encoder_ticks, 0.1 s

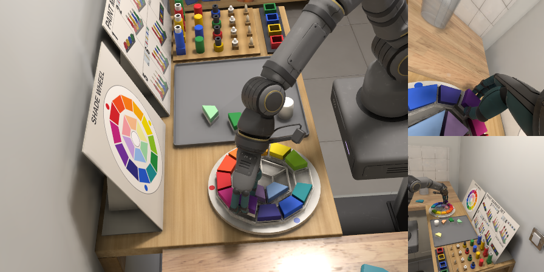R joints -11 22 28 100 12 27 -36, 436 330 59, 0 0 -100, 49 87 0, 26, tips 13 20 104, 18 58 105, 4 59 105. Torso joints 539. Base. Camera 468 880 865, 5 -67 -74, -100 2 -8
1928,2303,2370,3186,2188,2356,1637,26,13,20,104,18,58,105,4,59,105,539,0,0,2048

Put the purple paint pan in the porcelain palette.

1929,2316,2372,3195,2188,2335,1630,11,14,39,99,17,46,102,4,52,103,539,0,0,2048
